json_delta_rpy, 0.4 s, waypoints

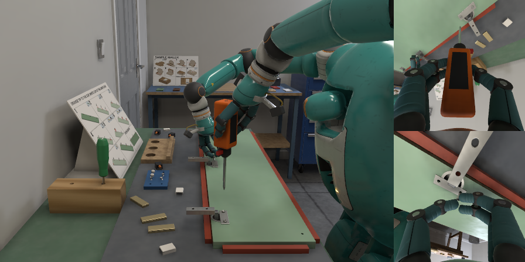R 409 -249 55, -32 0 -95, 50 -85 -17, 0, tips 0 -10 129, 12 7 131, -12 6 130. L 415 107 251, 40 -35 -85, 65 76 -1, 35, tips 0 26 145, 12 -27 146, -12 -26 146. Base. Camera 498 859 461, -2 -96 -27, -100 2 1

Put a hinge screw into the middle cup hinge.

{"right": {"position": {"x": -0.1, "y": -0.2, "z": -4.7}, "rotation": {"roll": -0.1, "pitch": -0.2, "yaw": 0.0}, "thumb": {"thumb_x": 0.0, "thumb_y": 2.1, "thumb_z": -1.1}, "index": {"index_x": 0.0, "index_y": -2.6, "index_z": -1.2}, "middle": {"middle_x": 0.0, "middle_y": -0.3, "middle_z": 0.1}}, "left": {"position": {"x": -0.7, "y": -0.2, "z": 1.1}, "grip": 0.16, "thumb": {"thumb_x": 0.0, "thumb_y": -30.2, "thumb_z": -12.9}, "index": {"index_x": 0.0, "index_y": 27.7, "index_z": -10.6}, "middle": {"middle_x": 0.0, "middle_y": 26.7, "middle_z": -10.7}}, "base": {"forward": 0.0, "left": -0.1, "turn_left": 0.0}}
